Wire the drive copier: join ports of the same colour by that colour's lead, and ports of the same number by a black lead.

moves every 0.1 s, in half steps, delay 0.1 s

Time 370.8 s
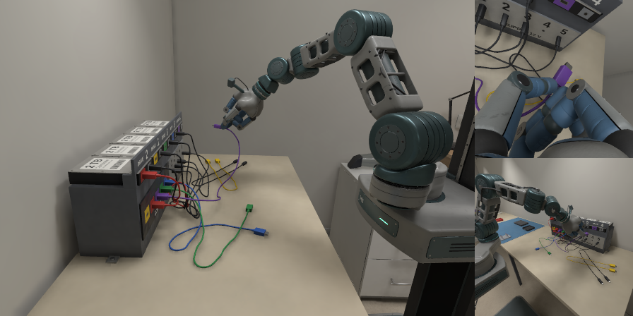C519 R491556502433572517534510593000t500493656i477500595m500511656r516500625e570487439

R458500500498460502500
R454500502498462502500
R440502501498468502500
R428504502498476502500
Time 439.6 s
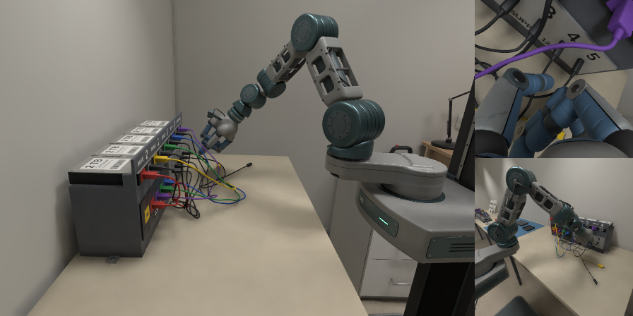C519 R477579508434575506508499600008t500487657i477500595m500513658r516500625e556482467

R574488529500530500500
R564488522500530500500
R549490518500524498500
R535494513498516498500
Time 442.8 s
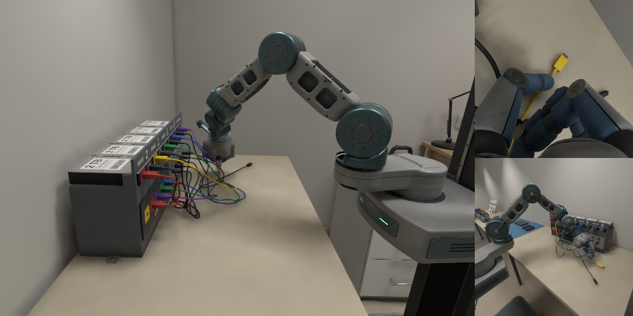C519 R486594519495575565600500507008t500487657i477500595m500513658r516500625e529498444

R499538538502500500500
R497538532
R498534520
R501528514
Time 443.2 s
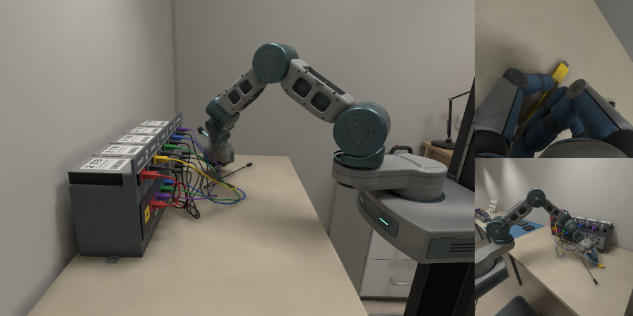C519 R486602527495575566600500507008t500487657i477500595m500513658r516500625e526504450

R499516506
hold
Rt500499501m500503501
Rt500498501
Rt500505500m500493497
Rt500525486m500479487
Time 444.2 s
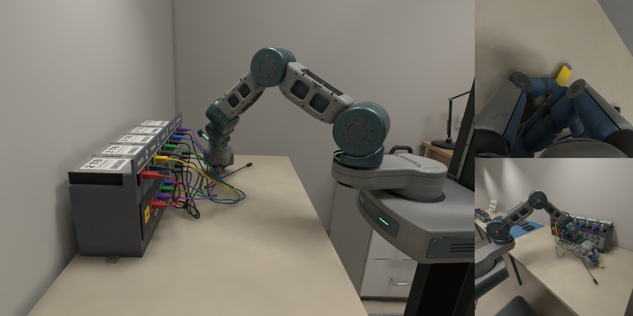C519 R486603527495575566600500507000t500494656i477500595m500512656r516500625e526505451

hold
hold
hold
hold
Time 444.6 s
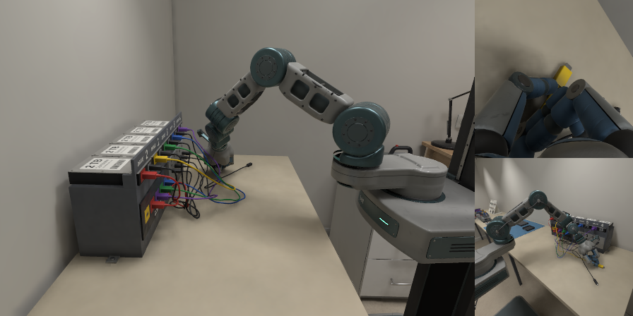C519 R486603527495575566600500508000t500494656i477500595m500512656r516500625e526506451

R518490496
R535474491
R549466488
R562472483
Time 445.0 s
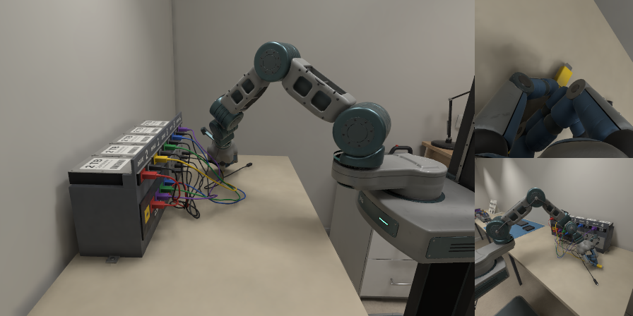C519 R492599526495575566600500508000t500495655i477500595m500514657r516500625e530500449

R568476482
R564476481
R554480485
R539486489
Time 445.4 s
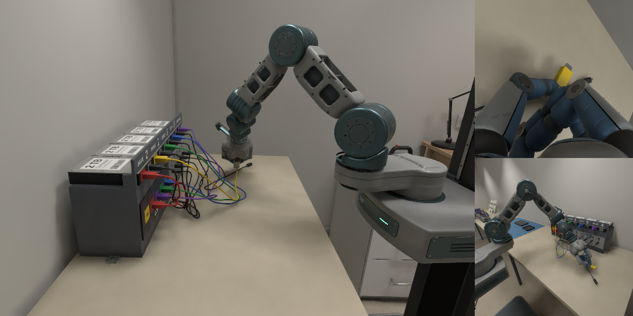C519 R505594522495575566600500508000t500496655i477500595m500514657r516500625e538491446

R520494496
R506498499
hold
hold
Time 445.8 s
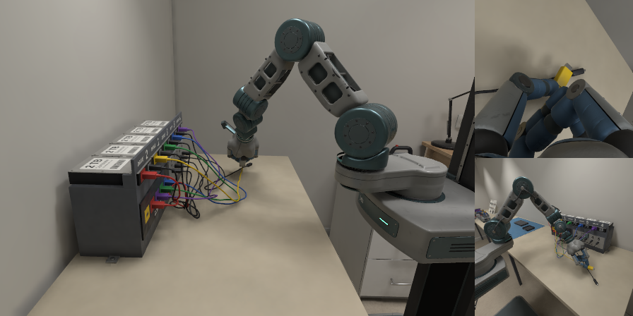C519 R508594521495575566600500507000t500496655i477500595m500514657r516500625e540490445

R506478474500494500500
R515456447500486500500
R521440426500482500500
R521438416500480498500
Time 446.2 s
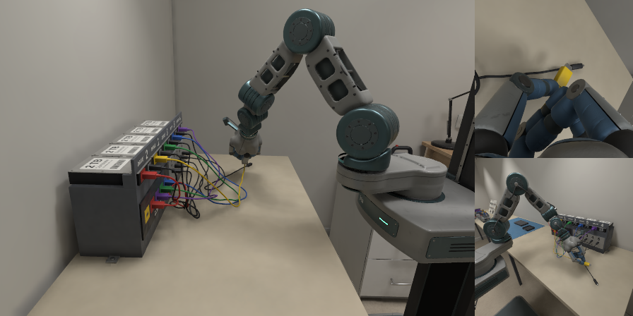C519 R511586512490575565599500516000t500496655i477500595m500514657r516500625e547482436

R520440409500476498500
R518442405500476498500
R514448403498474498500
R511456401498472498500
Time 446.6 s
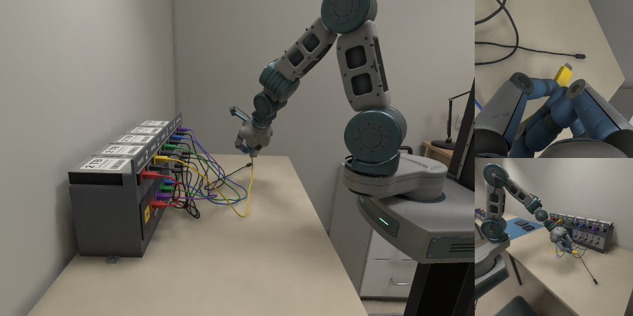C519 R514573492479575563594499534000t500496655i477500595m500514657r516500625e564473419

R509462396500472500500e582486413
R505468394500470500500e578494412
R502474390500468498500e575496424
R499480392500468498500e572496438
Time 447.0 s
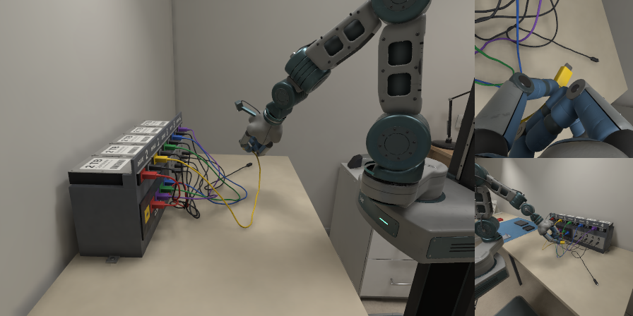C519 R515566469465575557584498554000t500496655i477500595m500514657r516500625e581471401

R495488393500470498500e565498449
R493492391500468498500e558500459
R491496391500468498500e553500466
R491496391500468498500e546498474
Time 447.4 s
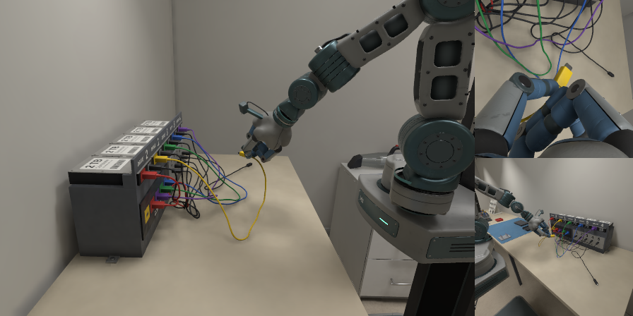C519 R513564445454575547569497572000t500496655i477500595m500514657r516500625e594471392

R487500390500466498500e540500479
R483506392498464500500
R475512395498464500500
R469520399500464500500
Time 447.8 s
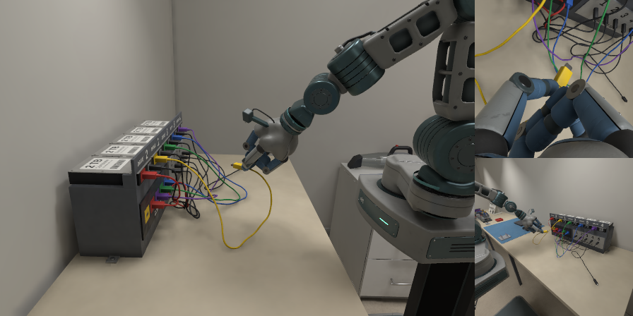C519 R509565422444575534549497587000t500496655i477500595m500514657r516500625e600471388

R458530404500462500500
R454536408500460500500
R449540413500462500500
R445542421500464500500
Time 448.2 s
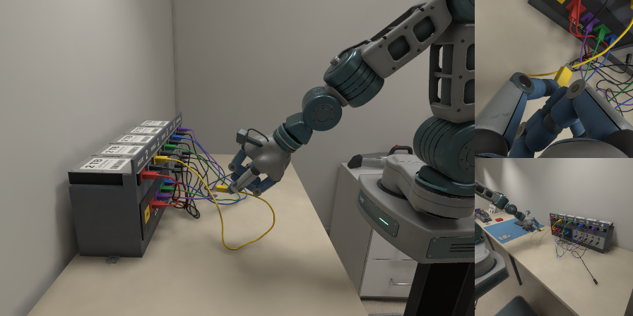C519 R499573402437575518523496597000t500496655i477500595m500514657r516500625e591473387

R435538442500470500500
R429530468500478500500
R426518494
R429510510
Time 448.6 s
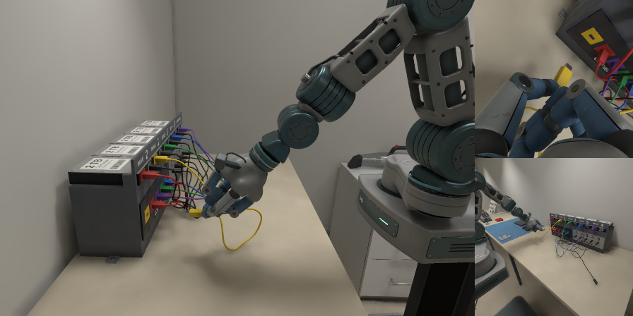C519 R485579393435576508507495600000t500496655i477500595m500514657r516500625e576477387

R432508518
R434508520
R442508521
R456508518
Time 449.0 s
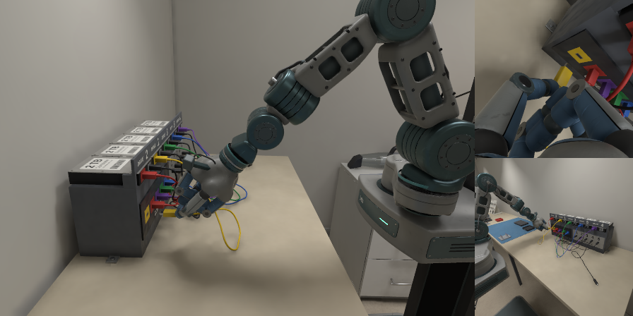C519 R471581397435576508507495600000t500496655i477500595m500514657r516500625e564481390

R475504512
hold
hold
hold
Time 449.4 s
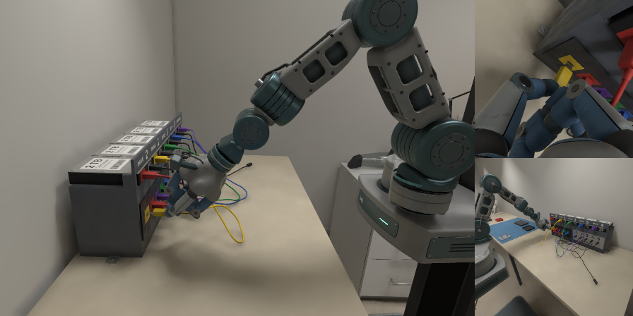C519 R468582398435576508507496600000t500496655i477500595m500514657r516500625e561482391

hold
R500500502500498500500
hold
hold
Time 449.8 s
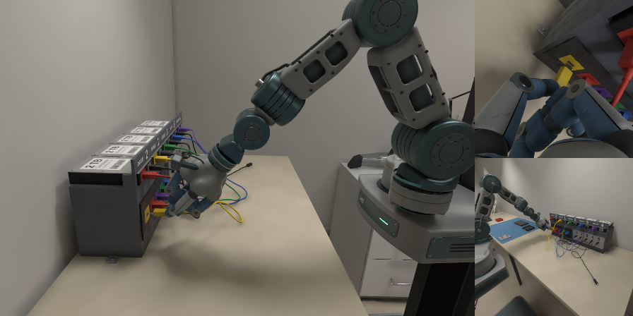C519 R468582398435576507506496600000t500496655i477500595m500514657r516500625e561482392

hold
R496506502502502502500
R490512503504504504500
R488514503
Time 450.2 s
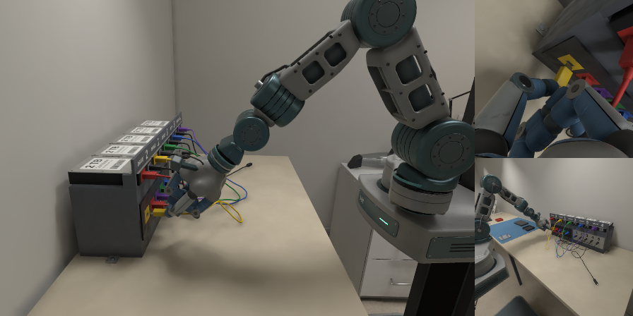C519 R467583399434575509507494600000t500496655i477500595m500514657r516500625e560483391

R490512505
R494506505
hold
hold
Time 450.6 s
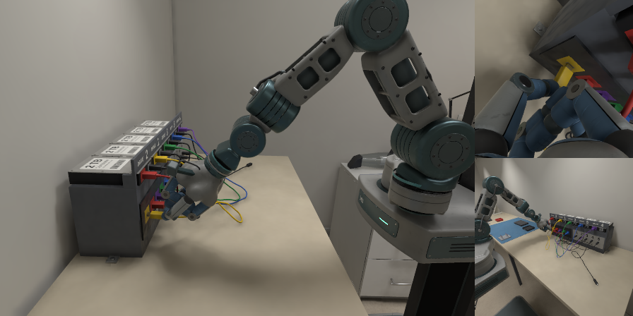C519 R466585399434574510508494600000t500497654i477500595m500515657r516500625e558484391

R496498500
R494496497
R488496499
R482498498
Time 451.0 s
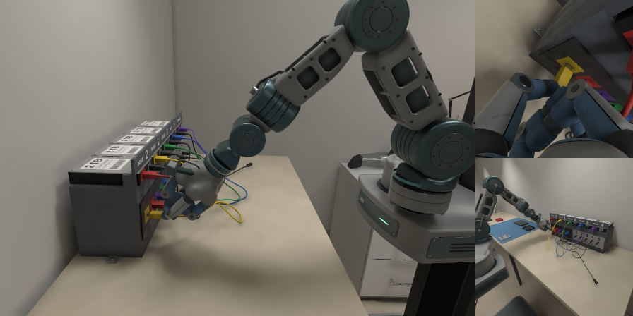C519 R465584399434575510508494599000t500497654i477500595m500515657r516500625e558484391

R476498500
R472498502
R472496502
R472496502
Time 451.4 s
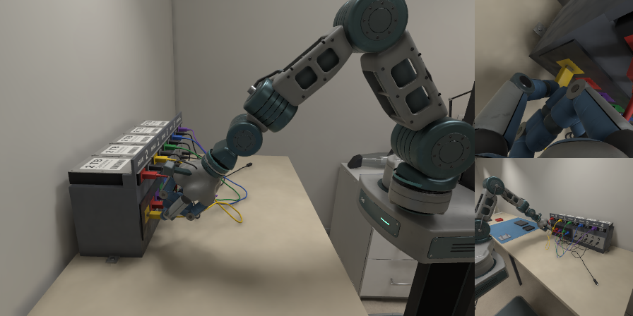C519 R465584399435575510508494599000t500498653i477500595m500516657r516500625e557484391

hold
hold
hold
R492498497
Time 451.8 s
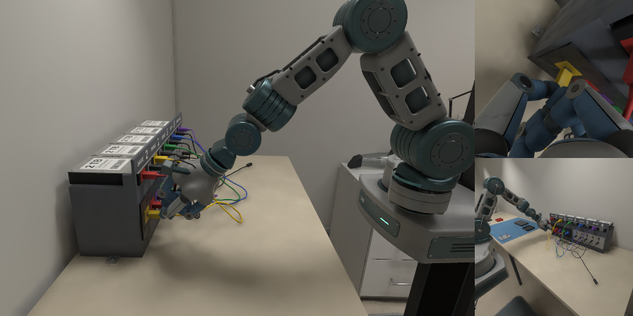C519 R464584399434575510508494599000t500499653i477500595m500517658r516500625e557484391

R506498497
R508500497
hold
R498500498
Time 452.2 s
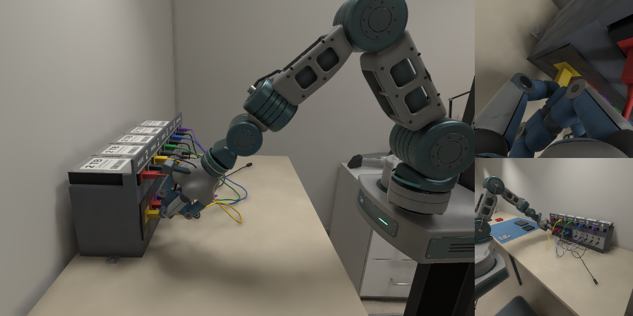C519 R464584399433574510508494599000t500499653i477500595m500517658r516500625e558484391

R490500497
R484500499
R480500498
R480500500
